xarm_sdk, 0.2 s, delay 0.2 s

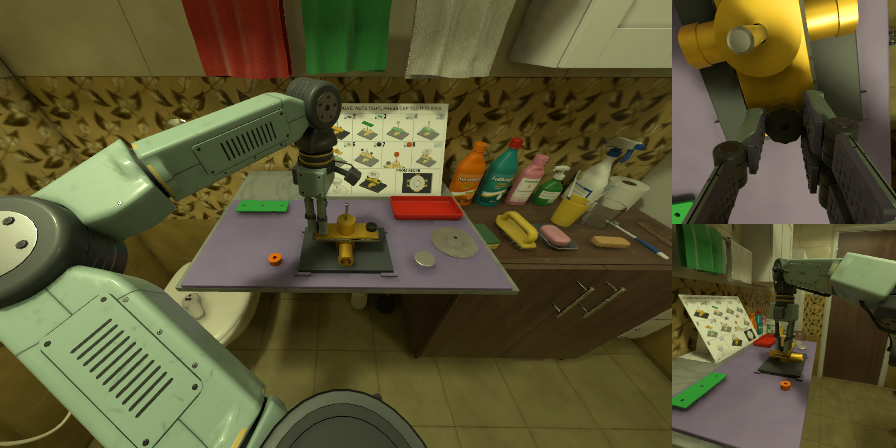R 635 72 107, 0 0 -100, -99 16 0, 25. Base. Camera 241 6 438, 76 6 -65, 7 -100 0
arm.set_servo_cartesian([635.4, 71.7, 106.9, 180.0, 0.1, -99.2])
arm.set_gripper_position(175)
base.move(0.0, 0.0, 0.0)

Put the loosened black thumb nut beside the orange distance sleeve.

arm.set_servo_cartesian([635.4, 71.6, 106.9, 180.0, 0.1, -46.5])
arm.set_gripper_position(69)
base.move(0.0, 0.1, 0.0)
